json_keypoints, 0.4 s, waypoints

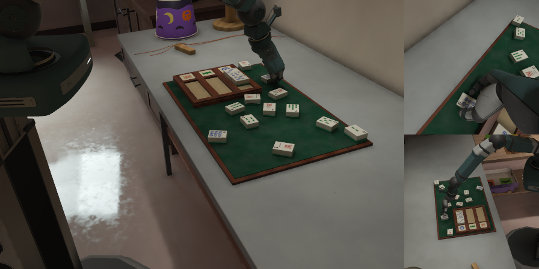R 624 385 918, 1 70 -71, 48 -63 -61, 24, tips 15 20 125, 15 74 126, 6 44 67. Base. Camera 489 -762 1412, -7 84 -53, 100 5 -6
{"arm": {"points": [622.9, 301.0, 1004.1, 613.1, 398.8, 931.9, 634.1, 371.2, 905.0], "thumb": [15.0, 20.2, 124.5], "index": [14.6, 73.9, 125.7], "middle": [6.4, 44.2, 67.1]}, "base": [0.0, 0.0, 0.000]}

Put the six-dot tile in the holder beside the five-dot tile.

{"arm": {"points": [644.1, 326.1, 1048.2, 598.6, 396.7, 958.4, 645.7, 380.5, 937.9], "thumb": [15.1, 12.5, 124.5], "index": [14.6, 80.7, 125.7], "middle": [6.4, 43.9, 73.4]}, "base": [0.2, 0.0, 0.000]}
